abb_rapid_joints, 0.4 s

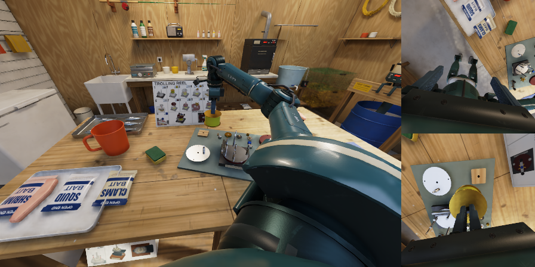R joints 88 70 -70 67 -99 107 -43, 458 -559 201, 0 -1 -100, 62 -78 1, 7. L joints 160 3 -121 62 -20 109 -130, 352 19 512, 0 0 -100, 0 -100 0, 110. Torso joints 445. Base. Head -47 35. Camera 89 -65 490, 55 -60 -57, -74 -68 0
T_ROB_R: MoveAbsJ [88.5,70.2,-69.6,67.1,-98.6,107.1,-43.2], vmax, fine, tool0;
T_ROB_R: g_MoveTo 7.5;
T_ROB_L: MoveAbsJ [159.5,3.1,-121.3,62.0,-20.0,108.5,-129.9], vmax, fine, tool0;
T_ROB_L: g_MoveTo 110.0;
Set_torso [445.1];
Set_base [0.0,0.0,0.0];
Set_head [-47.4,34.9];

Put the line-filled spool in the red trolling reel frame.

T_ROB_R: MoveAbsJ [87.9,86.6,-65.6,90.3,-89.7,112.9,-34.8], vmax, fine, tool0;
T_ROB_R: g_MoveTo 0.2;
T_ROB_L: MoveAbsJ [159.7,3.3,-121.3,62.2,-20.1,108.4,-129.9], vmax, fine, tool0;
